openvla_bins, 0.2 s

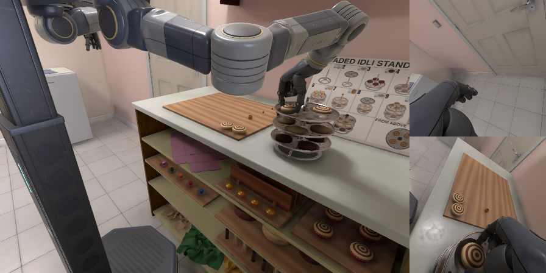R 254 -92 632, 3 92 38, -36 -34 87, 26, tips 15 18 125, 15 74 125, 7 44 66, -10 41 59, -22 41 54. L -577 -461 1097, 1 90 44, -1 44 -90, 96, tips 15 12 123, 21 -106 124, 4 -106 125, -13 -107 122, -28 -104 102. Base. Camera 1230, -1 -90 -44

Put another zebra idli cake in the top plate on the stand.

128 125 127 128 128 128 78 128 126 128 128 131 128 128 128 128 128 128 128 128 128 128 128 128 128 128 128 128 255 128 128 128 128 128 128 128 128 128 128 128 128 128 128 128 128 128 128
